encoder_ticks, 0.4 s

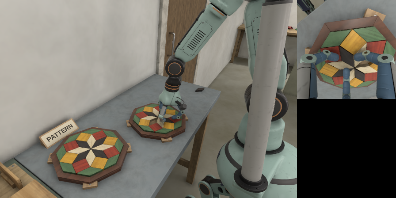R joints -26 4 137 -9 27 -11, 275 143 33, 5 3 -100, 71 70 6, 41, tips 0 -29 133, 25 14 132, -25 14 133. Torso joints 216. Base. Camera -164 699 525, 62 -61 -49, -69 -72 3
1755,2097,3606,1942,2352,1919,41,0,-29,133,25,14,132,-25,14,133,216,0,0,2048

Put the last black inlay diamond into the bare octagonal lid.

1752,2069,3598,1952,2389,1910,41,0,-28,132,25,14,133,-25,14,133,216,0,0,2048
